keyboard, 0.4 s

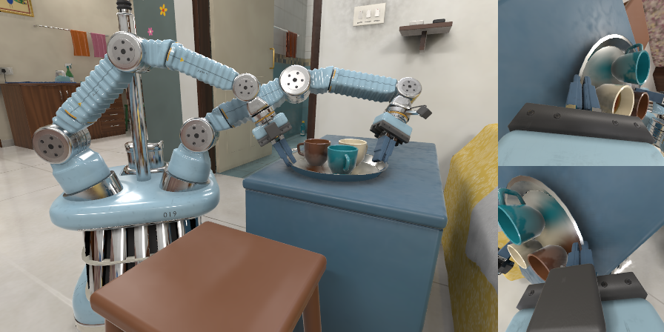R 109 202 748, 51 85 -9, -86 51 -4, 6. L 357 201 748, -44 76 -48, -86 -51 0, 6. Camera 756, 0 28 96, 100 1 0

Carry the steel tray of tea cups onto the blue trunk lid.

R> f1 z13 L> f1 z13
